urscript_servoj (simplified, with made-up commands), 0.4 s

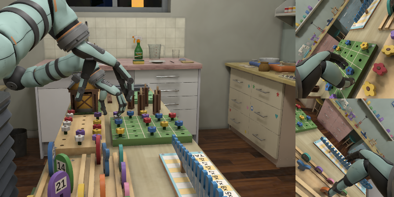R joints 43 54 -35 134 79 -121 106, 430 -183 198, 0 0 -100, 100 0 0, 81, tips 13 -10 103, 18 89 104, 3 90 105. L joints 14 31 -14 114 52 -87 37, 461 224 53, 1 1 -100, -95 31 0, 34, tips 13 -16 104, 20 -63 105, 6 -63 105. Torso joints 265. Base. Camera 424 -813 334, 15 96 -22, 99 -15 0
right: servoj([0.7431, 0.9355, -0.6050, 2.3407, 1.3792, -2.1084, 1.8521])
right: rq_move(0)
right: set_thumb([0.013, -0.010, 0.103])
right: set_index([0.018, 0.089, 0.104])
right: set_middle([0.003, 0.090, 0.105])
left: servoj([0.2495, 0.5487, -0.2485, 1.9848, 0.9146, -1.5266, 0.6443])
left: rq_move(146)
left: set_thumb([0.013, -0.016, 0.104])
left: set_index([0.020, -0.063, 0.105])
left: set_middle([0.006, -0.063, 0.105])
set_torso([0.265])
set_base([0.000, 0.000, 0.0000])

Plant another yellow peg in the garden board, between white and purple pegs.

right: servoj([0.7443, 0.9353, -0.6043, 2.3381, 1.3801, -2.1075, 1.8500])
left: servoj([0.1088, 0.6154, -0.2541, 2.0752, 0.9838, -1.4152, 0.4652])
left: rq_move(142)
left: set_thumb([0.012, -0.016, 0.104])
left: set_middle([0.005, -0.063, 0.105])
